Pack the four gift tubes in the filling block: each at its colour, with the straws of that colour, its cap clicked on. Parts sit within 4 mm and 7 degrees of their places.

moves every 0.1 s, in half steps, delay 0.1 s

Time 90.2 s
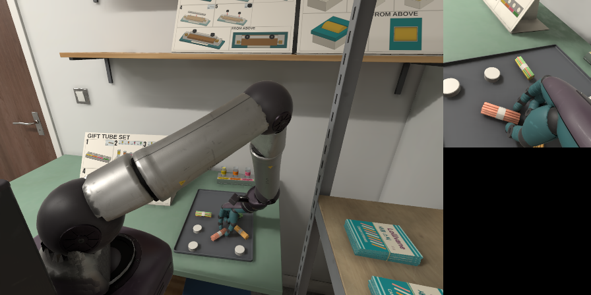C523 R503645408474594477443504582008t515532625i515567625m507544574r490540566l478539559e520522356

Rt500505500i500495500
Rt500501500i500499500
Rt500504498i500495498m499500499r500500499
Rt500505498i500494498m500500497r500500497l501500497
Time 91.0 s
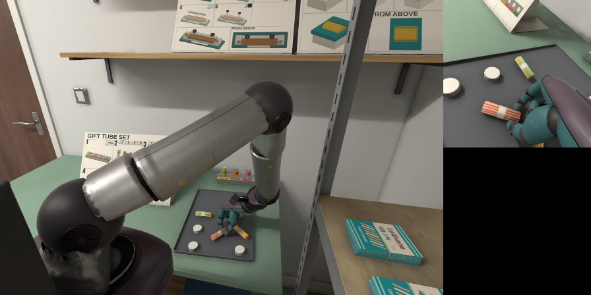C523 R503645408474594477443504582006t515534624i515566625m507544569r490540561l479540556e520522356

Rm500500497r500501498l500501498
hold
R502500497
R503476502500500496500
R507448516503502490500
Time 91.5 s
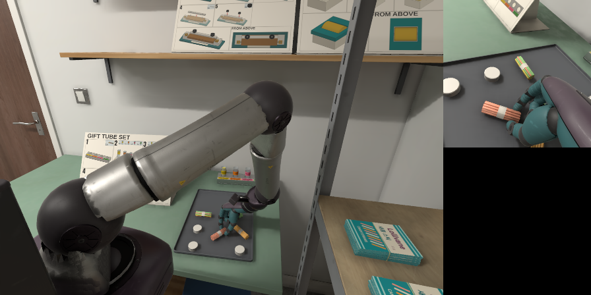C523 R503645408475594477443505582006t515534624i515566625m507544567r490541560l478540554e520521356

R515426553513506478500r500501499
R522422591523510465500i501496500r500501500
R528430617530514455500m500500501
R531440624532514447500i501496499
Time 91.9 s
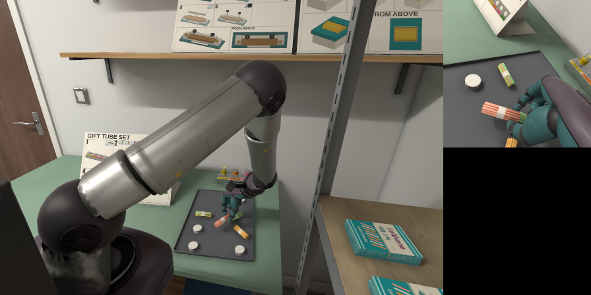C523 R508632424494599491449505586006t515534624i515566626m507544567r490542560l478540554e514511355

R530450621533516445500l500500501
R528454617532516442500
R526458612531516441500
R526460612530514439500i500495499
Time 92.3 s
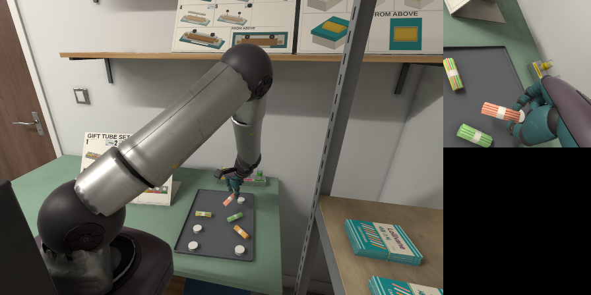C523 R514625442522597505458505591006t515534624i516566625m507544568r490542560l478540555e508506359

R524462610530514439500l501500499e471506552
R524462610528514438500t501506499i500494499m500500499e466516564
R526464612526514438500r500500499
R529464615524514437500t501506498
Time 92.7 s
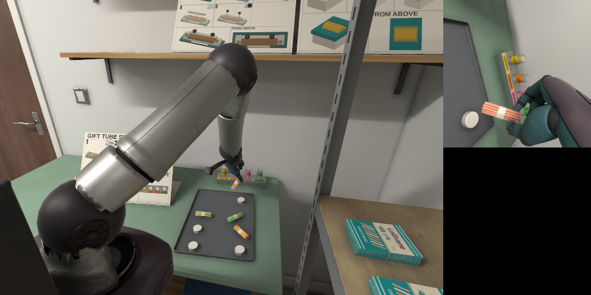C523 R520619461555582517467503594005t515534625i515566625m507544567r490542560l479540554e502507369

R530464621522514436500
R531464626522514436500e434560602
R533472627519514441500e435578601
R533488620516512447500e444596592
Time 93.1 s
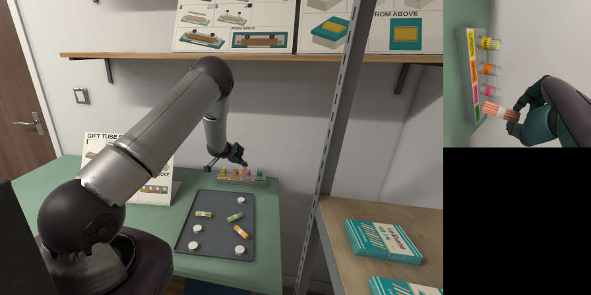C523 R527611485583552519477501597005t515534624i515566625m507544567r490542559l479540554e491515386

R525514590510510460500e456598576
R515534556506506471500
R506534525
hold
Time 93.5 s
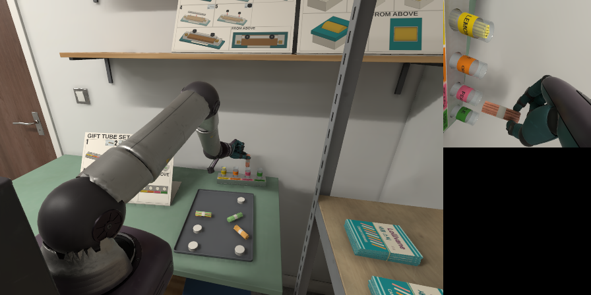C523 R530615495591538517481501598005t515534624i515566625m507544567r490542559l479540554e485529396

Rt500504499i501496499
Rm500500501
Rr500500501l500500501
hold
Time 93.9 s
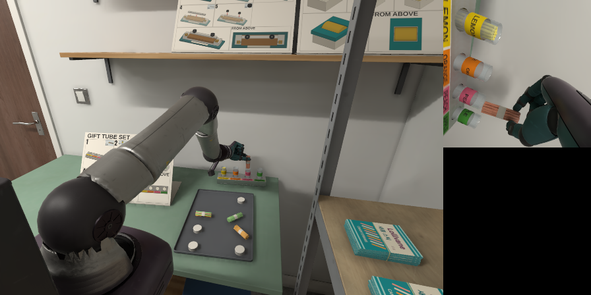C523 R530616495591537518481501598006t515534624i515566625m507544567r490542560l479540554e485530397

hold
hold
R502498497
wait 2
R504502500513500501500
R506506501522500502500
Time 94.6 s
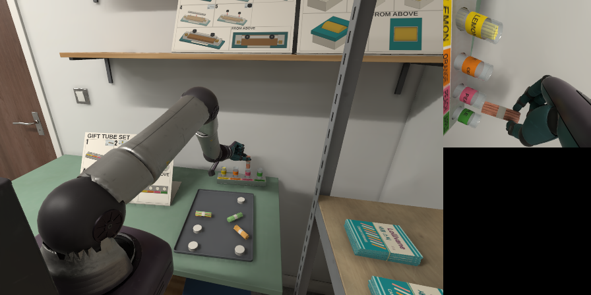C523 R531616495591537518480501598006t515534624i515566625m507544567r490542560l478540555e485531396

R506510501522500502500
R503508502
R500508500
R499506497
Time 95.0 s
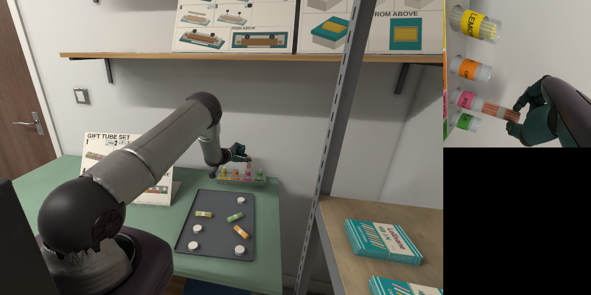C523 R531618496591536522481491598006t515534624i515566625m507544567r490542560l478540555e487534397

R499504497
R499504497
hold
hold
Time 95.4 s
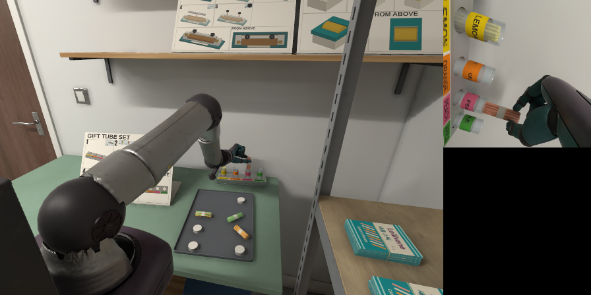C523 R531619496591536522481490598006t515534624i515566625m507544567r490542560l478540555e487535397

hold
R501512498
R501526498
R501540498
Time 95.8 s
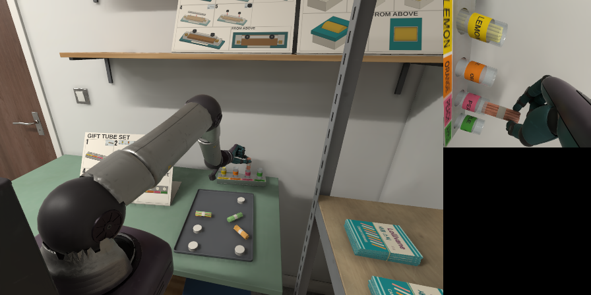C523 R531621496591536522481491598006t515534624i515566625m507544567r490542560l478540555e487537397

R498542499
R499540497
R499532497e504534505
R499522497
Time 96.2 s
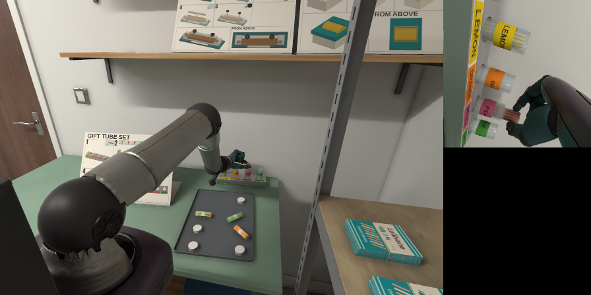C523 R531627496591536522481491598006t515534624i515566625m507544567r490542560l478540555e487542399

hold
hold
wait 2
Rt500502500i500498500
Rt501500500i500499500
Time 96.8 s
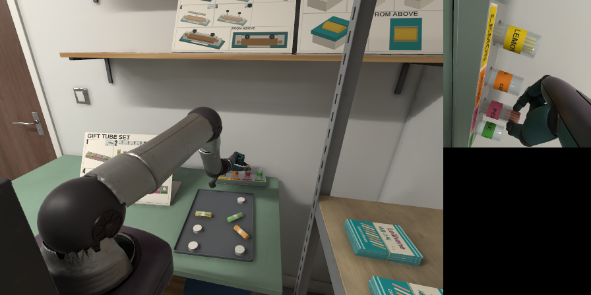C523 R531629496591536522480490598006t515533625i515566626m507544567r490542560l478540555e487544399

Rt500498500i500502500
Rt500496500i500504500
Rt500491500i500506500m500500502r500500501l500500501
Ri500503500m500499503r500499503l500500502
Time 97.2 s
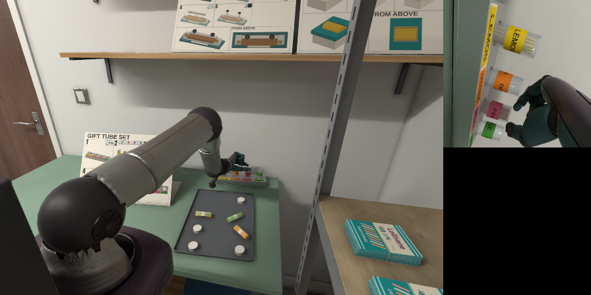C523 R531629496591536522480490598013t515529625i515570626m507544568r490542561l478540555e487544399

Ri500499500m500500505r500498503
Ri500498500r500499503l500500502
hold
Rm499500502r500500502l500500502
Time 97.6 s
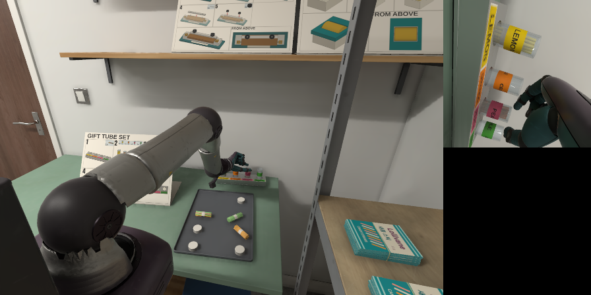C523 R531629496591536522480490598018t515524625i515570626m506543574r490540565l478540558e487544399

hold
R501496498
Rr500500501l501499501
R501494498
R499480495
R497456489499502502500
